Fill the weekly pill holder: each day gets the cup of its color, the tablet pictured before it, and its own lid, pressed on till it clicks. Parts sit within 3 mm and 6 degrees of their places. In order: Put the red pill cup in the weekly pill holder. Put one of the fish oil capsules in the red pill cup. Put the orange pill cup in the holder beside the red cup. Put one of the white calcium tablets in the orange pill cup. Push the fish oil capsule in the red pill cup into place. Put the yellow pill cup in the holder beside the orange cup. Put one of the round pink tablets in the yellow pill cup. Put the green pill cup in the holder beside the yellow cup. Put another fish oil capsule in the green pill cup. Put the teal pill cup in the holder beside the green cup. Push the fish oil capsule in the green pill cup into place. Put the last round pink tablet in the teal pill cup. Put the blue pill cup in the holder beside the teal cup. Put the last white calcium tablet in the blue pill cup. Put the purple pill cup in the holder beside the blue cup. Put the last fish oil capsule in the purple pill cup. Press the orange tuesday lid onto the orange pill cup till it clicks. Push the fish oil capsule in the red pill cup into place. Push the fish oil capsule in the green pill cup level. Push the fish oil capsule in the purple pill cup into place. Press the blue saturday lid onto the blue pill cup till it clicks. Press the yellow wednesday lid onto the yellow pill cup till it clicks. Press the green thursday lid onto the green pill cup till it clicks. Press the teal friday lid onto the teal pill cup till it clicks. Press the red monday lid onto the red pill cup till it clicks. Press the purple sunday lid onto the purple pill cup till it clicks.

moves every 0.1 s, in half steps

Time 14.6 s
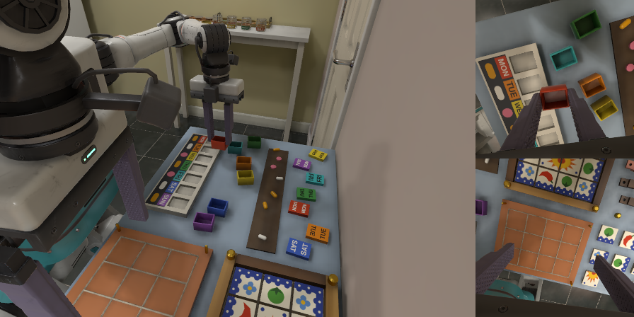C538 R469571290500600500486500401128e435530228 L493609407504600493594494466042e457554478

L471502582498486500500
L476506571498488500500
L484514550500492500500
L491522531500494500500
L496522514
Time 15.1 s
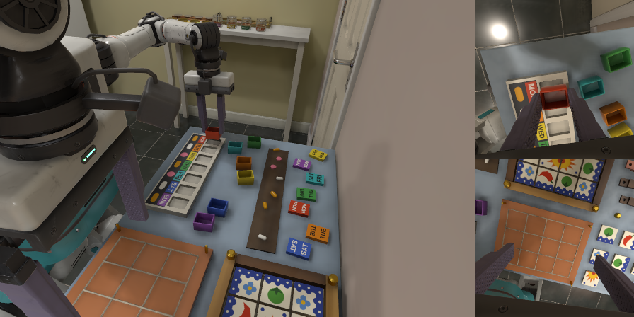C538 R469571290500600500486500401128e435530228 L487612424505599491597493476042e436556487

L497518504
L500510500
hold
hold
L500506500
L500512500
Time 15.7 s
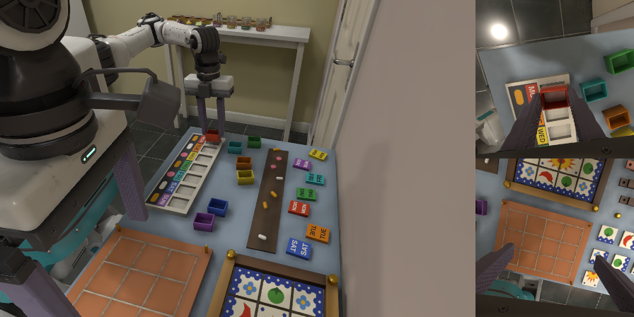C538 R469571290500600500486500401128e435529228 L487615424505600492597493475042e435557487

L499510504
L497504506502500500500
L500504502508500503500
L502506498513500506500
L502510498511500506500
